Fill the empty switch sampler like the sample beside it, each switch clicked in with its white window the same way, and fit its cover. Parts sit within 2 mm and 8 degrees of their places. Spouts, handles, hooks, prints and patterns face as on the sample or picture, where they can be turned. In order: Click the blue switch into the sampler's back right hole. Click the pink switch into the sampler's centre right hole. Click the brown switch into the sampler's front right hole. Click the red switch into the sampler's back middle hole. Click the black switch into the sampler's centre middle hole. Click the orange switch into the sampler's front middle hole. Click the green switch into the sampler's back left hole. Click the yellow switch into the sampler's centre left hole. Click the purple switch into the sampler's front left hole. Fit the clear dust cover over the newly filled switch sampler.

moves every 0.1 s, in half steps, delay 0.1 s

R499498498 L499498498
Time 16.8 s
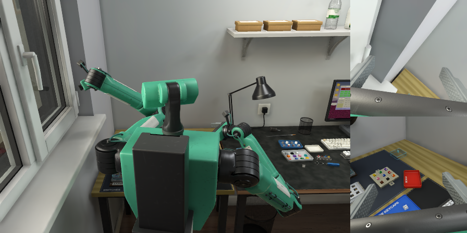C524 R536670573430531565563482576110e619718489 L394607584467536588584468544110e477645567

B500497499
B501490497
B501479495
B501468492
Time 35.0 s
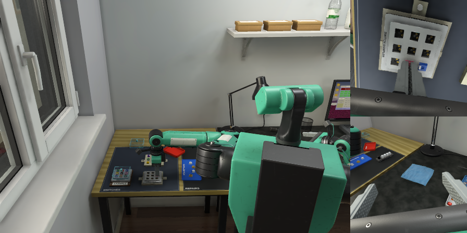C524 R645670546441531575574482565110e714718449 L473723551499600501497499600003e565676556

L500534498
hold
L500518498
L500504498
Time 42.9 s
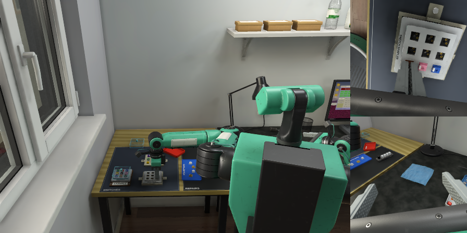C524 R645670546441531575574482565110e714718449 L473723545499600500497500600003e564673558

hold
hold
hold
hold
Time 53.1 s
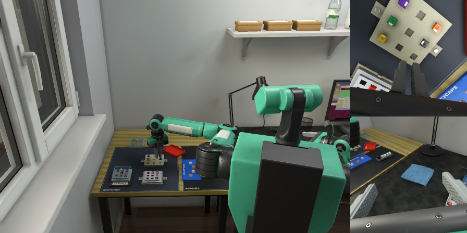C524 R645670546441531575574482565110e714718449 L473718585500600499594501535009e561670559

L507526531502540498500
L503528512502520500500
L502524502e499522494
L500518498
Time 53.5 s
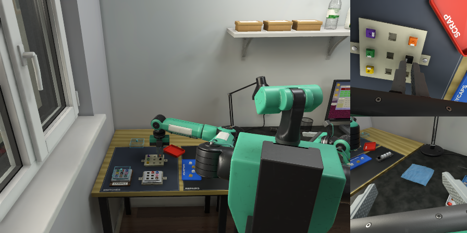C524 R645670546442531575574482565110e714718449 L475723593500600500600500502009e560673559

L500514498
L500508500
hold
hold
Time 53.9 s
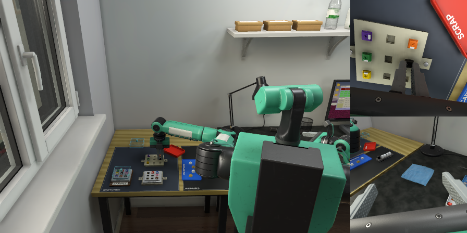C524 R645670546441531575574482565110e714718449 L475726593500600500600500502009e560676558

L498500500
L498496500
hold
L500496500500500500497
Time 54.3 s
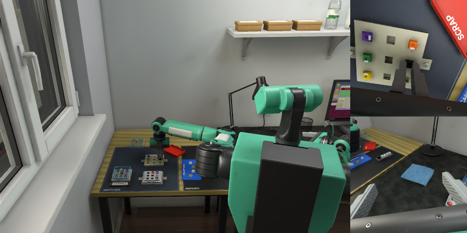C524 R645670546442531575574482565110e714718449 L474726593500600500600500502009e560676558

hold
L500498500500500500497
hold
hold
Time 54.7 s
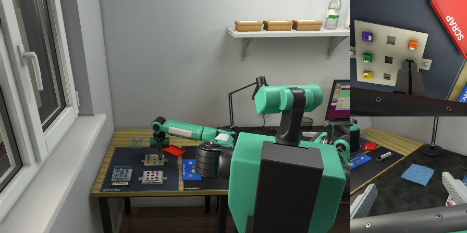C524 R645670546441531575574482565110e714718449 L475725593500600500600500502002e560676558

L500492498500500500506
L500484498
L500474498
L498466496500498500500
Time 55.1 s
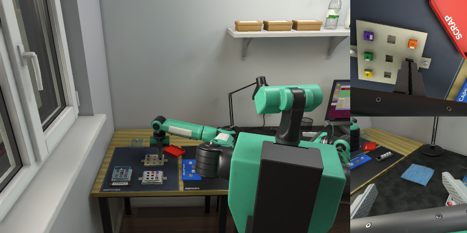C524 R645670546442531575574482565110e714718449 L475723594500600500600500502003e560674559

L495464486500486500500
L495466469500470500500
L490474449500448500500
L488482431500428500500
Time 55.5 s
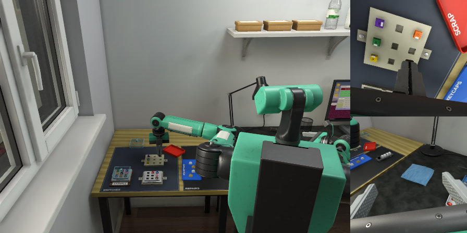C524 R645670546442531575574482565110e714718449 L474716589500600500598500518003e561671559

L485490418500414500500
L483494412500406500500
L482496410500404500500
L483500410498406500500
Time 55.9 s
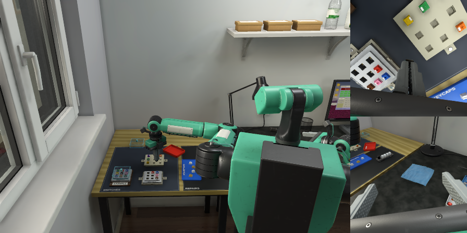C524 R645670546441531575574482565110e714718449 L470715569500600501560499580003e561668560

L485502414498412500500
L486506423498418500500
L489510441500438500500
L491514461500460500500
